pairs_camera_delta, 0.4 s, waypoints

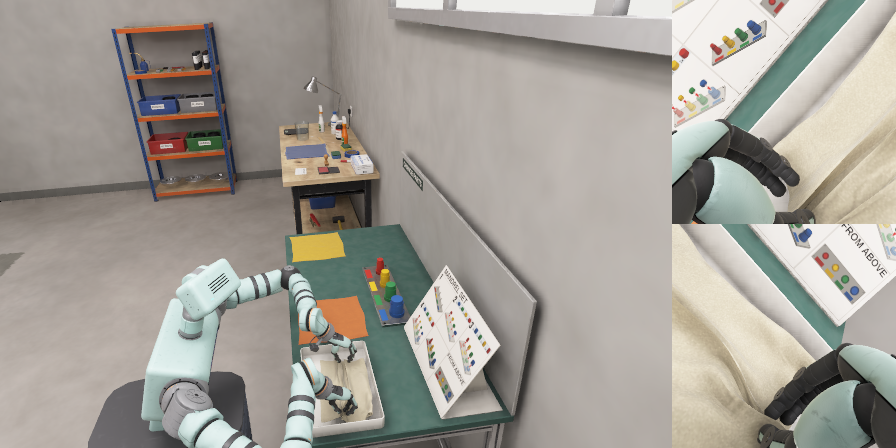R 19 560 1331, 5 89 45, 99 -10 8, 7, tips 13 31 102, 17 47 103, 4 55 104. L 26 464 1521, 5 89 45, -99 10 -8, 21, tips 13 -25 103, 18 -57 105, 3 -60 105. Base. Camera 1131, -4 -89 -45

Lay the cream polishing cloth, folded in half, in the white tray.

R: position x=+2 y=+0 z=+0 grip=+23 thumb thumb_x=+0 thumb_y=-16 thumb_z=+2 index index_x=+0 index_y=+16 index_z=+1 middle middle_x=+0 middle_y=+9 middle_z=+2 | L: position x=+1 y=+0 z=+1 rotation rx=+0.0 ry=+0.0 rz=-0.1 grip=+29 thumb thumb_x=+0 thumb_y=+17 thumb_z=+1 index index_x=+0 index_y=-14 index_z=+0 middle middle_x=+0 middle_y=-10 middle_z=+1 | base forward=+0 left=+0 turn_left=+0.0
